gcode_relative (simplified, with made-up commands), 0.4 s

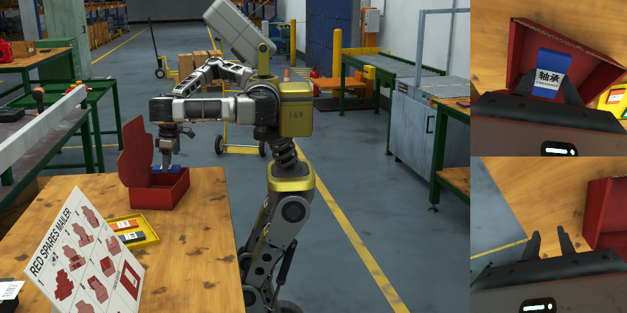R 404 -216 915, 0 0 -100, 0 100 0, 34. L 411 -24 909, 13 0 -99, -2 100 0, 52. Base. Camera 35 1721 1514, 6 -95 -31, -100 -5 -3

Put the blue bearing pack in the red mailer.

T2 G91 G1 X3.0 Y-12.9 Z-2.3 A0.2 B0.0 C-1.1 S41.3
